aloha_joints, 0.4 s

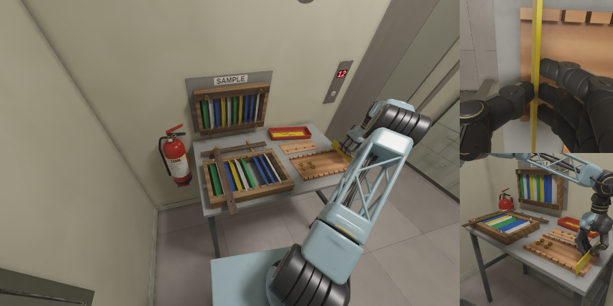R joints 50 59 5 55 -2 70 -143, 655 -638 76, 0 8 -100, -10 99 8, 0, tips 0 -13 176, 30 9 178, 0 10 178, -30 10 178. Torso joints 487. Base. Camera 21 191 796, 71 -10 -70, -15 -99 0
[0.878, 1.033, 0.093, 0.958, -0.031, 1.214, -2.488, 0.00, 0.000, -0.013, 0.176, 0.030, 0.009, 0.178, 0.000, 0.010, 0.178, -0.030, 0.010, 0.178, 0.487, 0.000, 0.000, 0.000]

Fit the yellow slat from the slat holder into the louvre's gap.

[0.872, 0.970, 0.095, 0.964, -0.036, 1.264, -2.476, 0.00, 0.000, 0.008, 0.166, 0.030, -0.002, 0.173, 0.000, -0.003, 0.173, -0.030, 0.001, 0.174, 0.487, 0.000, 0.000, 0.000]
